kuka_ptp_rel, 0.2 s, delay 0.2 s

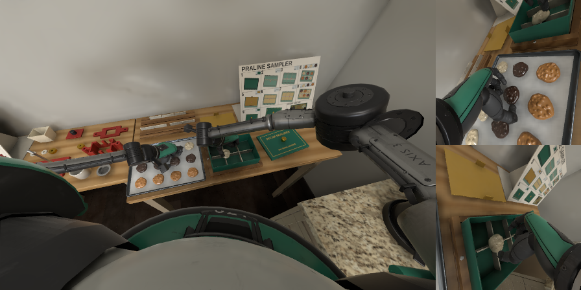R joints 79 1 -117 82 51 -90 115, 423 17 68, -9 -21 -97, 90 -43 1, 37, tips 15 11 124, 15 82 125, 6 43 74, -10 40 66, -22 39 60. L joints 18 72 -61 114 26 -29 41, 358 252 14, -1 0 -100, -91 41 1, 35, tips 15 -12 111, 16 -82 112, 6 -44 74, -10 -40 66, -21 -39 60. Torso joints 423. Base. Head 8 56. Camera 73 10 610, 55 8 -83, 14 -99 0

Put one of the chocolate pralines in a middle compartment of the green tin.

R: PTP_REL {A1 -2.19, A2 0.13, A3 0.95, A4 -1.14, A5 -2.17, A6 -0.26, A7 -0.65}
L: PTP_REL {A1 0.04, A2 0.03, A3 -0.07, A4 -0.20, A5 0.17, A6 0.25, A7 -0.13}
L: GRIP(34.7)
